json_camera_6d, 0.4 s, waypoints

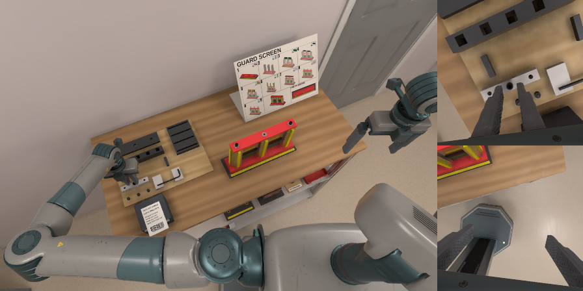R 453 9 777, 3 47 88, 100 0 -3, 128. L -363 150 1085, 3 46 89, 99 -15 5, 25. Base. Camera 1084, -3 -46 -89
{"right": {"position": [0.453, 0.009, 0.777], "rotation": [0.010, -0.884, 0.467, 1.000, -0.004, -0.029], "gripper": 0.128}, "left": {"position": [-0.363, 0.150, 1.085], "rotation": [-0.158, -0.873, 0.462, 0.987, -0.153, 0.048], "gripper": 0.025}, "base": [0.000, 0.000, 0.000]}

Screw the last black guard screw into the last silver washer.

{"right": {"position": [0.453, 0.009, 0.777], "rotation": [0.010, -0.884, 0.467, 1.000, -0.004, -0.028], "gripper": 0.128}, "left": {"position": [-0.362, 0.160, 1.105], "rotation": [-0.157, -0.873, 0.462, 0.987, -0.153, 0.047], "gripper": 0.025}, "base": [0.000, 0.000, 0.000]}
